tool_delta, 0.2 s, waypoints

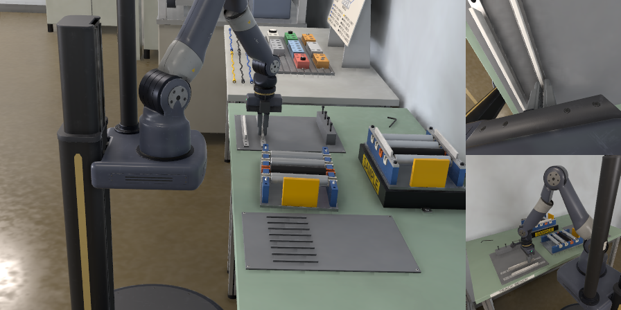R 124 735 1892, 0 100 0, 100 0 3, 6. Base. Camera 756, 2 40 92, 100 -4 0

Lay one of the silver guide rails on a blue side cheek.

R500500500500500500494
